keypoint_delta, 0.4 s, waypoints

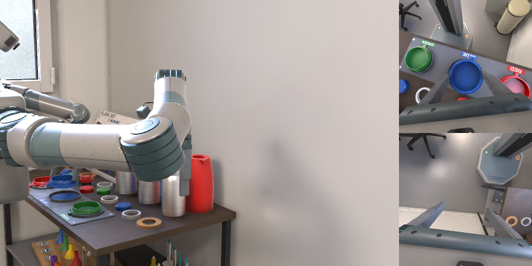R -71 367 1212, 0 100 -1, -58 0 82, 128. L -525 538 1857, -18 92 -36, -90 -1 44, 99. Base. Camera 626, 0 19 98, 100 -2 0

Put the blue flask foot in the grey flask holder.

R500500500500500500500499500 L505516483512500485499499507 B500500500
